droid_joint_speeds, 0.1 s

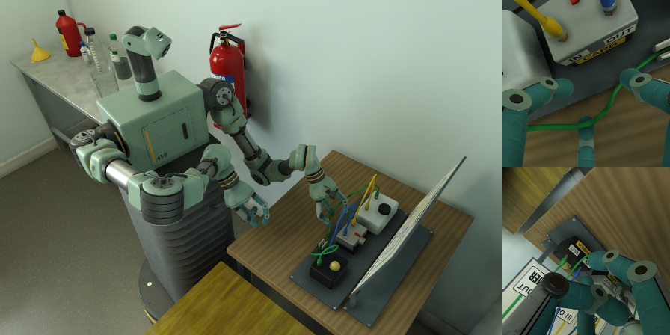R joints 101 -2 -108 126 -159 105 161, 414 83 951, 59 13 -79, -44 88 -18, 25, tips 0 28 103, 10 5 146, -20 11 146. L joints 17 15 11 123 63 -137 149, 499 353 856, 55 11 -82, 21 -98 1, 52, tips 0 45 147, 20 -12 147, -29 -17 147. Torso joints 358. Base. Camera 1003 -361 1890, -58 43 -69, 63 78 -4

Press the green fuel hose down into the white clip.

[0.00, 0.00, 0.00, 0.00, 0.00, 0.00, 0.00, 0.82, 0.000, 0.000, 0.000, 0.000, 0.000, 0.000, 0.000, 0.000, 0.000, -0.04, 0.00, 0.20, 0.14, 0.42, -0.09, 0.09, 0.64, 0.000, 0.000, 0.000, 0.000, 0.000, 0.000, 0.000, 0.000, 0.000, 0.000, 0.000, 0.000, 0.00]
